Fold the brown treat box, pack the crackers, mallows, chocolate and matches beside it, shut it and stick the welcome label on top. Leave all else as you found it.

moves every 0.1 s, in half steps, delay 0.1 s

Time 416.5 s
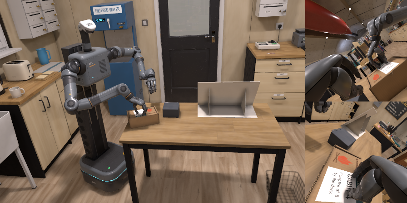C526 R460707629499600500599501489029t516525624i526570625m506571626r486567621e351673603 L481691679507577436492564576019t517471623i525435624m506435625r486435621e446643806

R497498526502504501500i500499500m500501501
R496506530m500499500
R494512526m500498499
R494518516m500497499
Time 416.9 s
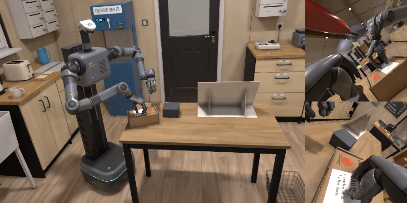C526 R459707633498600500599502487027t516526624i525567625m506573627r486567621e352674604 L482691679507577436492564576019t517471623i525435624m506435625r486435621e446643806

R496522505m500497499
R497522500m500497500
Rm500497500
Rm500497500
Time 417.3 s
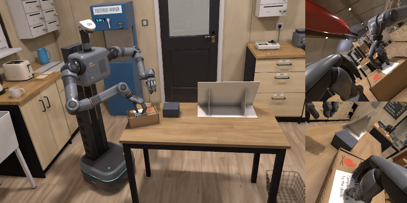C526 R459708635500600500599500487026t516526624i525567625m506570624r486567621e352675605 L481691679507577436492564576019t517471623i525435624m506435625r486435621e446643806

Rm500496500
hold
Rt501500500m500497501
R496516499
R496506499t502500499
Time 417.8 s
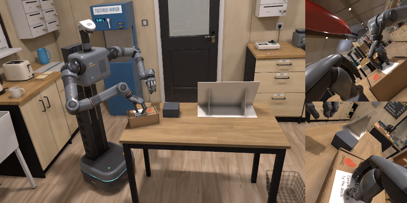C526 R459708635499600500599501487024t516527624i525567625m506566624r486567621e352675605 L481691679507577436492564576019t517471623i525435624m506435625r486435621e446643806

R495498503i500499500
R494494513t501500500
R494494526t499500500m500501500
R493500533
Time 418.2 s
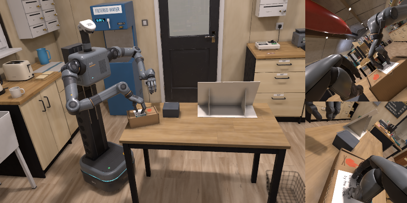C526 R458707637498600501599502487023t518527623i525567625m506565625r486567621e352675605 L482691679507577436492564576019t517471623i525435624m506435625r486435621e446643806

R494510532t499500500
R496516517i500501500
R499516504m500501500
R497516500
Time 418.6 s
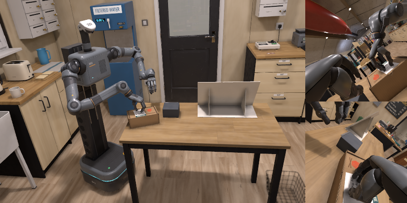C526 R457708642498600500599502487023t517527623i525566624m506566624r486567621e353677607 L481691679507577436492564576019t517471623i525435624m506435625r486435621e446643806

hold
Rm500502501
Rm500503501
Ri500501501
Rt500499501
R497514500t500495501i501506501m500508502r500504500
R497508500t500491500i501511500m500513501r499508500
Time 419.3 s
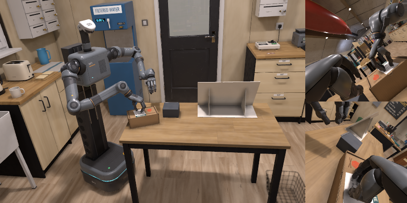C526 R457708642499600500599501487023t517527624i525566625m506567624r486567621e353677607 L481691679507577436492564576019t517471623i525435624m506435625r486435621e446643806

R497500500t500489500i501513500m500514501
R501490498i501512500m500513501
R501480498500502503500t500498500i500503500m500508501
R493464499500510500500t500501500i500498500m500499500
